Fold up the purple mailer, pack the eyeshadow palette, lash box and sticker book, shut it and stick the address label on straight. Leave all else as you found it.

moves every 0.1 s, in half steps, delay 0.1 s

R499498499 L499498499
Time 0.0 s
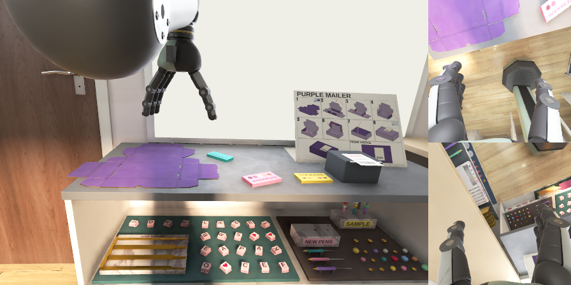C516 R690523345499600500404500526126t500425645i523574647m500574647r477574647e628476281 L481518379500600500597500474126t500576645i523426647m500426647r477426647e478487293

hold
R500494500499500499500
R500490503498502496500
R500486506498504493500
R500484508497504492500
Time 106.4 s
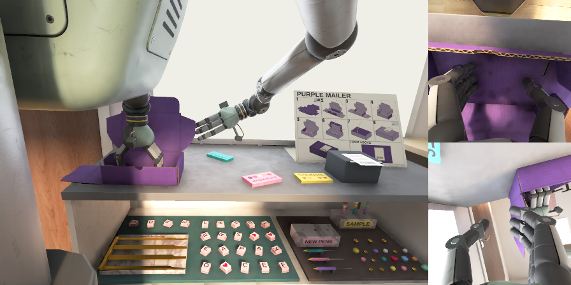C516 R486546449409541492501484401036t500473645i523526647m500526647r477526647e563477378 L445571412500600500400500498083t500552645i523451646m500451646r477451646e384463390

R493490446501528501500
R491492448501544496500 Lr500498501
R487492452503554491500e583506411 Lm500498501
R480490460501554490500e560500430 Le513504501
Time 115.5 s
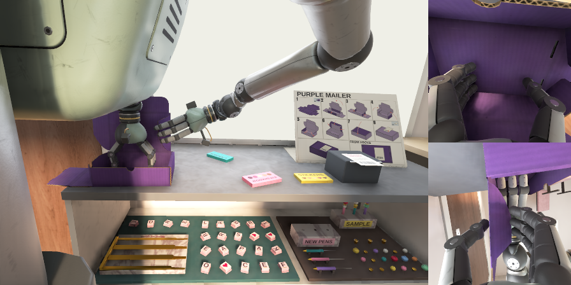C516 R460543430408538490509495401037t500472645i523526646m500526646r477528647e565481375 L438571419502600497400502490085t500552645i523451646m500450647r477450646e380463389

R496500502
hold
R499500501r500498499
Lr500498502
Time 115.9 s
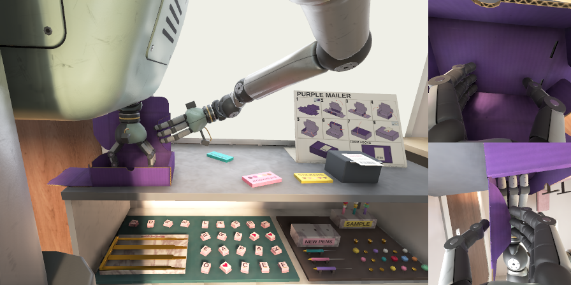C516 R460543430408538490509495401036t500472644i523526646m500526647r477527647e565481376 L438571419502600497400502490085t500552645i523451646m500450647r477450646e380463389

hold
hold
R497500500t500503500i500497500r500499500
R496502502499500499500t500504500i500495500r500501500 Lr500498501
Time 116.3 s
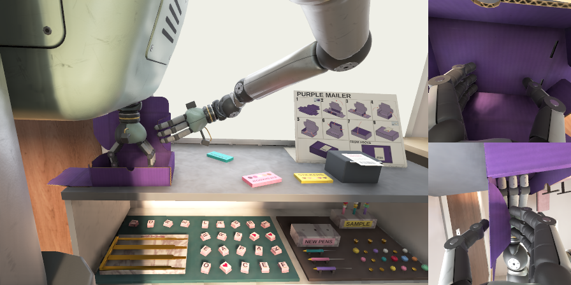C516 R460543430408538490509495401036t500472644i523526646m500526647r477526646e565481376 L438571419502600497400502490085t500552645i523451646m500450647r477450647e380463389

hold
R497500500499500499500t500504500i500495500
R497500500499500499500t500504500i500495500
R496500502t500504500i500495500
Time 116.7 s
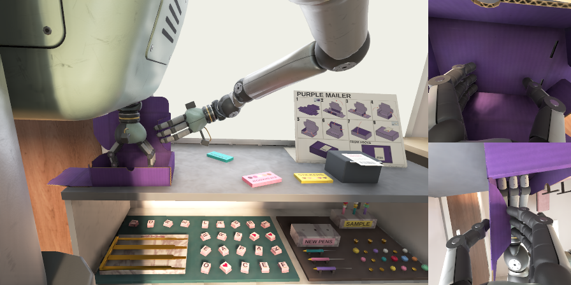C516 R459544431408539489509494401032t500476644i523520646m500526647r477527646e564480376 L438571419502600497400502490085t500552645i523451646m500450647r477450647e380463389

R496500502500500497500t500504500i500498500 Lr500497501
Rt500504500i500501500
R497500500499500499500t500503499i500497499m500496499r500498500
R496502502t500504499i500495499m500495499r500497500
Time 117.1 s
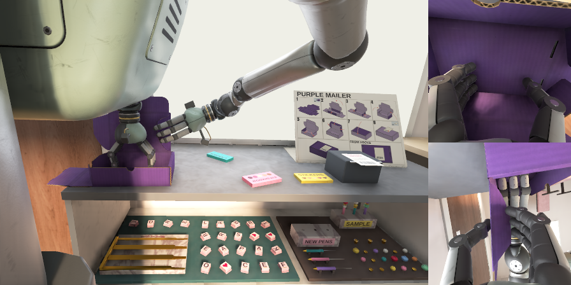C516 R459544431409540489509493401029t500480645i523520647m500526647r477528646e564480377 L438571419502600497400502490085t500552645i523451646m500450647r477450647e380463389

R496502502499500499500t500505498i500493498m500493498r500495499
Rt500505499r500495499
R497500500499500499500t500506498i500494498r500495499
Rt500507498i500495499m500497500
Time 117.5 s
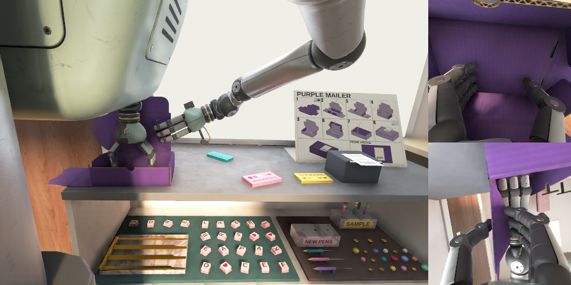C516 R459544431409540489509492401021t500483644i523515646m500521646r477524646e563480377 L438571419502600497400502490084t500552645i523451646m500450647r477450647e380463389

Rt500507498i500495499m500497500r500495499
R499500499t500507498i500495499m500496499r500495499
Rt500507498i500495499m500496499r500494499
Rt500507497i500494498m500496499r500494498 Lr500497500
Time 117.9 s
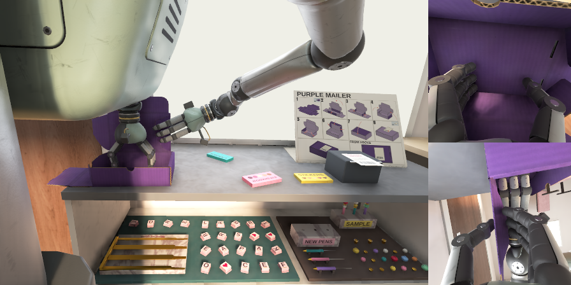C516 R458544431409541489509492401013t500487643i523512646m500518645r477521646e563480377 L438571419502600497400502490084t500552645i523451646m500450647r477450647e380463389

Rt500507497i500494498m500496499r500494498
Rt500508497i500494498m500496499
R501500499t500508497i500494498r500496499
R503500497t500509497m500497500
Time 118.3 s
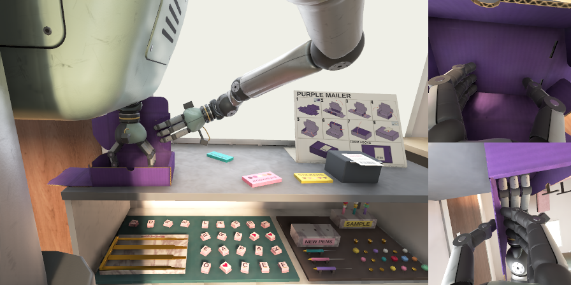C516 R458544431409541489509492401007t500489642i523510645m500514644r477517645e563480377 L438571419502600496400501490084t500551645i523451646m500450647r477450646e380463389

Rt500510496i500494498m500496499r500497499
Rt500511495i500493498r500497500 Lm500501499
Rt500512495i500493498m500496499r500496500
Ri500492498m500496499r500495500 Lm500501500r500498501
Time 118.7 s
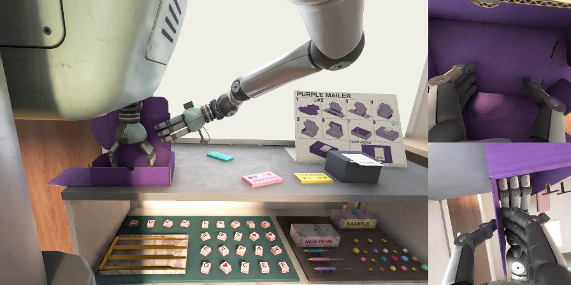C516 R458544431409540489509492401004t500490642i523508645m500512644r477514645e563480377 L438571419502600497400501490083t500551645i523451646m500450646r477450646e380463389

R506500497501500499500t500506497i500496498m500498499r500498499 Lt500497500i500504500m500503500r500504501
R508498497t500500499i500500499m500501500r500501500 Lt500493500i500508500m500506500r500508501
R514498497504500498500t500500499i500501499r500501499 Lt500490500i500511500m500509500r500512500
R517498497506500500500t500500499i500502500m500502500r500502500 Lt500488500i500511500m500511500r500514500
R513500498t500501499m500502500r500502499 Li500511501m500511501r500514501
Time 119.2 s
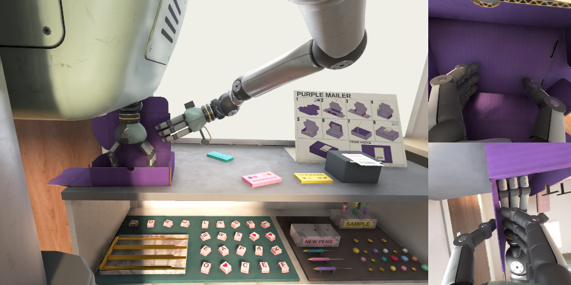C516 R460544431410541490509494401008t500487643i523509645m500512644r477516645e565479376 L438571419502600497400501491075t500550645i523459646m500457646r477450646e381463389

Rt500501499i500502500m500502500 Lt500489500i500512500m500512500r500514501
Rt500498499i500505500m500504500r500504499 Lt500490500i500512500m500512500r500514501
Ri500504500 Lt500489500i500505500m500512500
R513498498500500497500t500498499 L490500488497500503500t500488500i500505500m500511500r500513500
